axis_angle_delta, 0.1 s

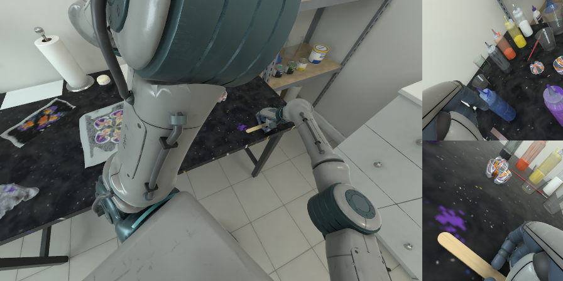R 612 216 -3, -3 1 -100, 36 93 0, 0, tips 18 34 104, 19 61 104, 7 32 70, -8 29 65, -16 31 56. L 303 523 270, 0 0 -100, -74 -67 0, 65, tips 15 10 122, 16 -103 119, 7 -36 87, -9 -32 78, -18 -32 71. Camera 102 50 593, 40 39 -83, 70 -72 0

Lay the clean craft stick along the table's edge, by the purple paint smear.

right position: 1.0 -0.4 0.1; rotation: -0.30 -0.95 0.00 3.3; gripper: 0.0; thumb: -0.1 0.4 -0.3; index: 0.1 -0.7 -0.4; middle: 0.0 0.0 0.1; ring: 0.0 0.0 -0.1; little: 0.0 0.0 0.1
left position: 0.0 0.0 0.0; gripper: 6.5; thumb: 0.0 0.0 0.0; index: 0.0 0.0 0.0; middle: 0.0 0.0 0.0; ring: 0.0 0.1 -0.1; little: 0.0 0.0 0.1
